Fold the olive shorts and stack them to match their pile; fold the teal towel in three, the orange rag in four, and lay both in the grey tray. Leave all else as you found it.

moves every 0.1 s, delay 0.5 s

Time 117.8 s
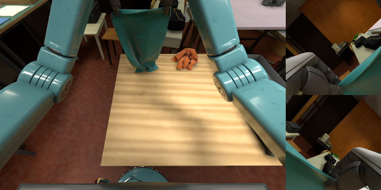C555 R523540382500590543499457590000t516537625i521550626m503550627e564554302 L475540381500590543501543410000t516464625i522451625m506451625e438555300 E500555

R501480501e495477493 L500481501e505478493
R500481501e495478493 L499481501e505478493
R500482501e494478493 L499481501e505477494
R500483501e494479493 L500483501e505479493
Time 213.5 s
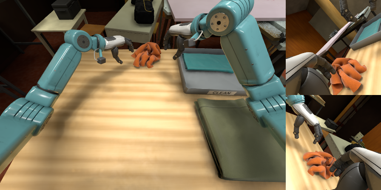C555 R530568353492598516453482586045t515517624i521577625m504577625e591567289 L481585372532590528435543437065t515493625i521414625m504414625e421575284 E500555

L507511508504508495500
L506508505503506496500
L504505502
hold
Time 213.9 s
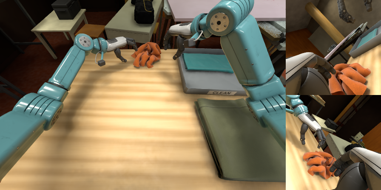C555 R530568353492598516453482586045t515517624i521577625m504577625e591567289 L485590380548582530432557454065t515493625i521414625m504414625e430573288 E500555

hold
hold
hold
hold
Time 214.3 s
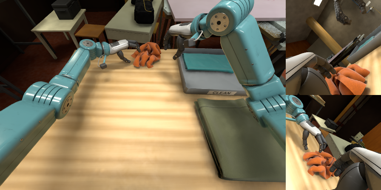C555 R530568353492598516453482586045t515517624i521577625m504577625e591567289 L488594383557577529432564465065t515493625i521414625m504414625e437566293 E500555

hold
L501500500
hold
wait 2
L502501500
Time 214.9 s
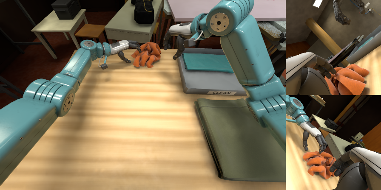C555 R530568353492598516453482586045t515517624i521577625m504577625e591567289 L488594383557577529431564465065t515493625i521414625m504414625e437566293 E500555

L505502501
L508503501
L509503500
L509502499
L509501498
